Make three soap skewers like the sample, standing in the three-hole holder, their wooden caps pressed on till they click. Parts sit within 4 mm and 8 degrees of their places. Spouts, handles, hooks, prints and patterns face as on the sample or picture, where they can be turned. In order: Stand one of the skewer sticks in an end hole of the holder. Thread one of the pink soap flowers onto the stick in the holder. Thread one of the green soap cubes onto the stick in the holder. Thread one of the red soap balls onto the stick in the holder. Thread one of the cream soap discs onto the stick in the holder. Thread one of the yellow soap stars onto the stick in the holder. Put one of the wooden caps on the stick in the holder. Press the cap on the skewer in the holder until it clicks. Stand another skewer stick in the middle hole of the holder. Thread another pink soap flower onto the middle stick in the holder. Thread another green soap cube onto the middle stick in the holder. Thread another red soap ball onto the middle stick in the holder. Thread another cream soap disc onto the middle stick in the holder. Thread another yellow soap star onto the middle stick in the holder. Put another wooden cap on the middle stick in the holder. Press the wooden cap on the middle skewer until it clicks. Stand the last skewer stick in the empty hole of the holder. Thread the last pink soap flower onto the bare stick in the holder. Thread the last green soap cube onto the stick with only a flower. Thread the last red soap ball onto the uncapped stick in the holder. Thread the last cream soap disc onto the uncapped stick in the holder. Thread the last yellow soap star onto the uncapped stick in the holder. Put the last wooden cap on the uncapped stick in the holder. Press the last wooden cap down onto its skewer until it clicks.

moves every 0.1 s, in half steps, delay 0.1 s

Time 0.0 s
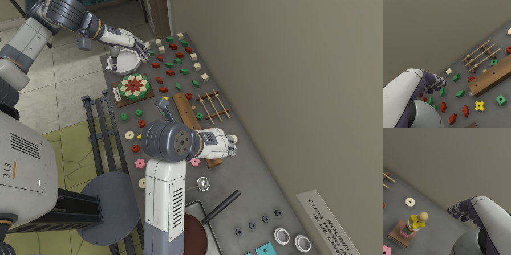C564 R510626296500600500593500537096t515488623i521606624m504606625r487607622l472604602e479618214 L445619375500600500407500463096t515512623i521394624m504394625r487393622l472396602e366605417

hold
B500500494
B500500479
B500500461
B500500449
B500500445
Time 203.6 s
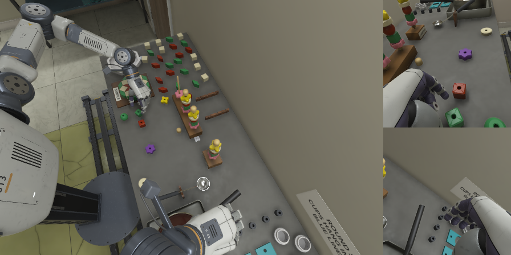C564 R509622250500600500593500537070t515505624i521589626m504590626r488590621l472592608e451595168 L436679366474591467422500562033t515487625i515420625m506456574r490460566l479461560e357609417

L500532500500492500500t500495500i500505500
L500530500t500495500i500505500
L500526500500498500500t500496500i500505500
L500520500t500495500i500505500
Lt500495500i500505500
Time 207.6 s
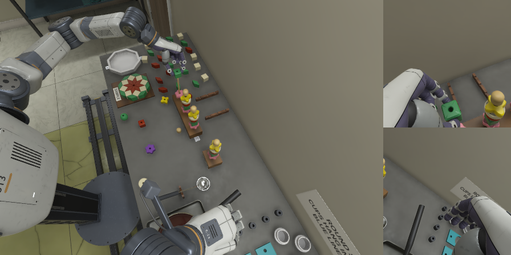C564 R509622250500600500593500537070t515505624i521589626m504590626r488590621l472592608e451595168 L484640383516591461407500463012t515473624i515435625m507455563r490457556l478458551e376620416

L499524501
L499536501
L500550500
L501564501
L501572501501500501500
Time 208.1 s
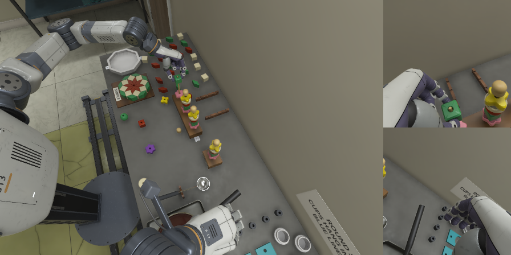C564 R509622250500600500593500537070t515505624i521589626m504590626r488590621l472592608e451595168 L484648383516591461407500463012t515473624i515435625m507455563r490457556l478458551e375622416

L501574501
L501572499
L501560499
L501540499
L500520500
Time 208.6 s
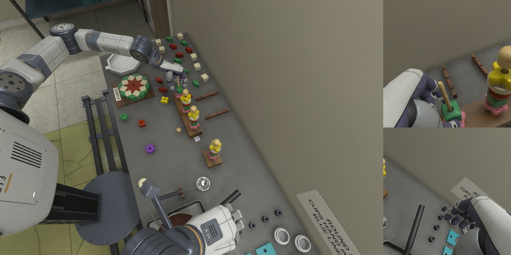C564 R509622251500600500593500537070t515505624i521589626m504590626r488590621l472592608e451595168 L484665383515591461407499463012t515473624i515435625m507455563r490457556l478458551e373626415

hold
hold
hold
L500500500t501494499i501505499
L500502500t501500500i500501500
Lt500502500i500498500
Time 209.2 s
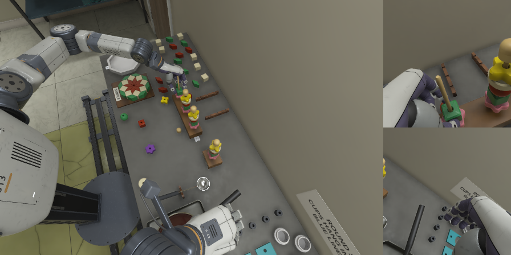C564 R509622250500600500593500537070t515505624i521589626m504590626r488590621l472592608e451595168 L484668383515591461407500463012t515473624i515435625m507455563r490457556l478458551e373627415

L500500503t500504500i500496500
L494492516t499510500i500489500m500500502r500501502l500501501
L489482530500502500500t500516500i500483500m500501506r500503503l501503503
L491480540501508499500t500513500i500487500m500500506r500501505l501502505
L496484540501516499500t500507500m500500506r500501503l500501503
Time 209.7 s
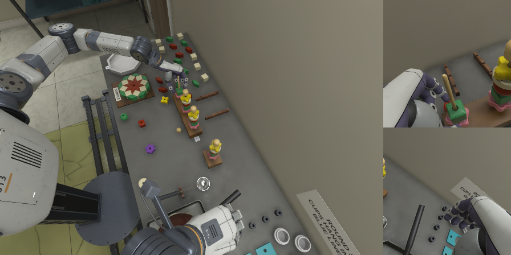C564 R509622250500600500593500537070t515505624i521589626m504590626r488590621l472592608e451595168 L483667386515591461407499463028t515483625i515423625m507456566r490458557l478460552e372625415

L509494532503526500500m500500505r500499505l500500502
L520506523504532498500m500501504r500501505l500499503
L523514516504536498500
L523514516506538500500m500500501r500500502l500500503
L523512516507538498500r500500501
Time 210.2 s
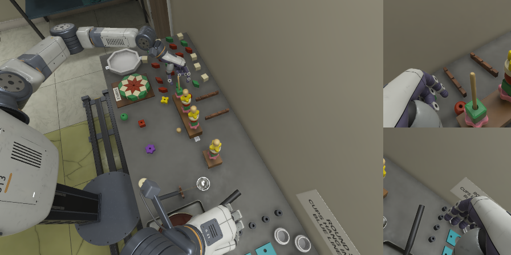C564 R509622250500600500593500537070t515505624i521589626m504590626r488590621l472592608e451595168 L485666393507592461401501485038t515490625i515417625m507457573r490460565l478460558e375627415

L525512514506538497500
L523514513506538497500
L522514509506538500500
L520514505507538498500
L518516500506538497500
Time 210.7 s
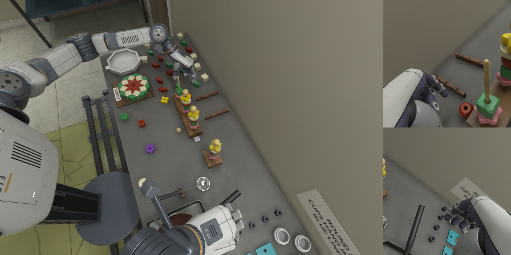C564 R509622251500600500593500537070t515505624i521589626m504590626r488590621l472592608e451595168 L490669397497593464401503515039t515490625i515417625m507456574r490460566l478461559e388633410

L515516495506538497500
L512516492506538500500
L509516487506538500500
L508516483506538500500e544494478
L506518478506536497500e542494481
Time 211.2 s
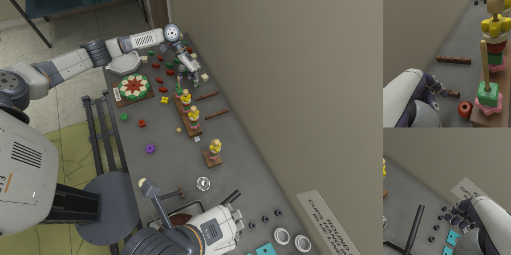C564 R509622251500600500593500537070t515505624i521589626m504590626r488590621l472592608e451595168 L494673396487595472413502549039t515490625i515417625m507456574r490460566l478461559e402635404

L506516476506536497500
L504518474504536498500
L503518476506536500500
L503514481506528500500
L504508487503520500500
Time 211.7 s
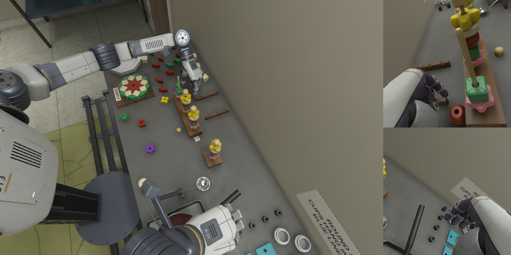C564 R509622251500600500593500537070t515505624i521589626m504590626r488590621l472592608e451595168 L495678390481596481433501574039t515490625i515417625m507456574r490460566l478461559e412634398

L501504493
hold
hold
hold
L500512500t500496500i500505500
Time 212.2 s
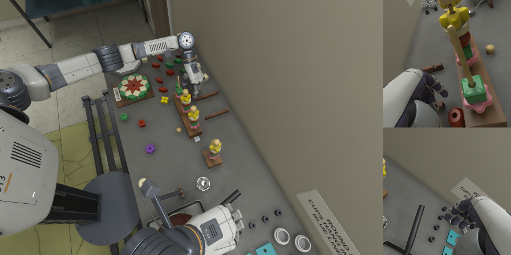C564 R509622251500600500593500537070t515505624i521589626m504590626r488590621l472592608e451595168 L495679389479597484440500580039t515490625i515417625m507456574r490460566l478461559e415634396

L500526500
L500532500t500496500i500505500
L501530501t500496500i500505500
L501524501i500505500
L500520500t500496500i500505500
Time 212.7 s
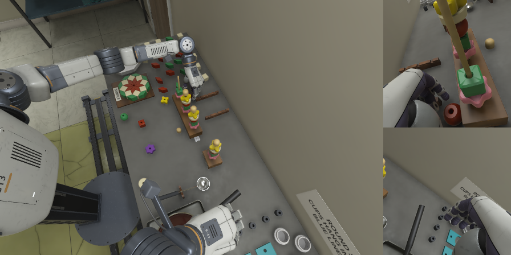C564 R509622251500600500593500537070t515505624i521589626m504590626r488590621l472592608e451595168 L495684389479596484440500580031t515486625i515423625m507456574r490460566l478461559e416635395

Lt500496500i500505500
Lt500495500i500505500
L500500500t500495500i500505500
Lt500495500i500505500
Lt500495500i500505500
